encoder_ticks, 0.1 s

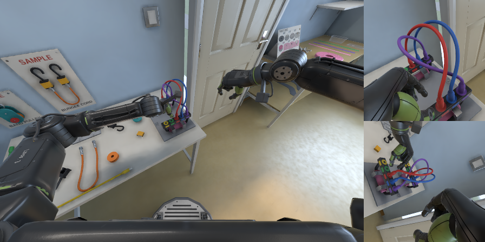R joints 105 61 -99 110 90 -45 -13, 522 -191 1060, 34 -5 -94, 49 87 12, 16, tips 16 25 124, 15 69 125, 6 43 74, -10 40 66, -21 39 60. L joints 70 34 -81 108 33 -75 103, 539 56 928, 15 -36 -92, -95 -32 -3, 12, tips 15 -28 124, 15 -66 125, 6 -44 74, -10 -40 66, -22 -39 59. Torso joints 425. Base. Head 0 50. Camera 100 -1 1389, 64 0 -77, 0 -100 0
3243,2737,927,3299,3067,1536,1895,16,16,25,124,15,69,125,6,43,74,-10,40,66,-21,39,60,2843,2434,1127,3279,2420,1196,3219,12,15,-28,124,15,-66,125,6,-44,74,-10,-40,66,-22,-39,59,425,0,0,2048,2049,2616

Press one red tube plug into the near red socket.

3243,2738,927,3300,3066,1536,1896,16,16,25,124,15,69,125,6,44,74,-10,40,66,-21,39,59,2839,2405,1125,3258,2410,1192,3224,13,15,-27,124,15,-67,125,6,-43,74,-10,-41,66,-21,-39,60,425,0,0,2048,2049,2617
